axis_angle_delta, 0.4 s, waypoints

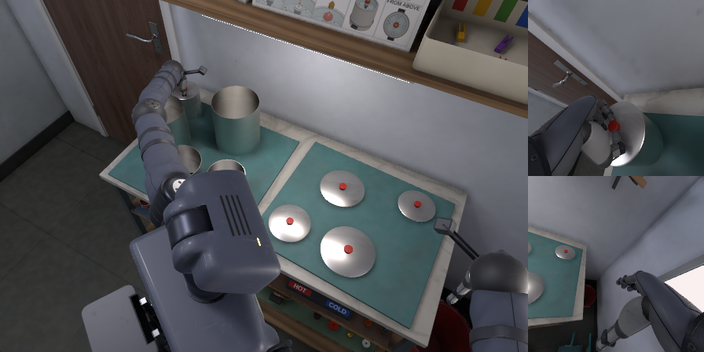R 485 -242 435, 0 1 -100, 100 0 0, 96, tips 15 -12 123, 21 106 124, 4 106 125, -13 107 122, -28 104 102. L 328 904 123, 1 6 -100, -36 -93 -6, 6, tips 17 -33 104, 18 -63 107, 7 -45 63, -10 -43 56, -22 -42 51. Base. Camera 8 -252 1113, 31 51 -80, 86 -51 1

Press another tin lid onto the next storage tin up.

right position: 0.1 0.6 0.2; rotation: -0.99 0.15 0.02 0.4
left position: 0.1 0.6 -0.6; rotation: -0.95 -0.07 0.30 0.5; gripper: 0.0; thumb: 0.1 -1.2 -0.4; index: 0.3 1.6 -0.6; middle: 0.0 0.0 0.1; ring: 0.0 0.0 0.0; little: 0.1 0.0 0.0
base: 0.0 0.0 0.0
